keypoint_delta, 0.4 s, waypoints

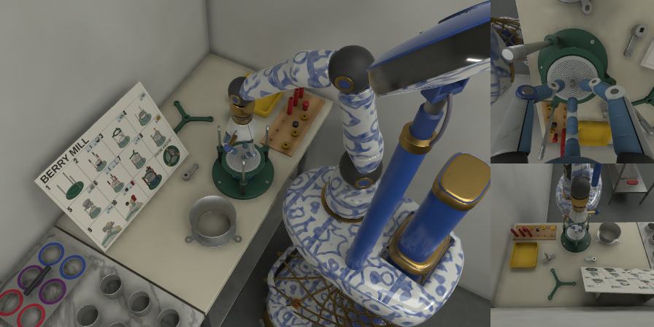R -3 1086 817, 0 100 0, -57 0 82, 27, tips 0 -22 147, 19 11 147, -18 11 146. Base. Camera 1222, 0 82 58, 100 -1 0

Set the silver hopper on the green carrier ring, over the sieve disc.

R497465490521500467474500534t500478500i520511500m480511500 B500500500
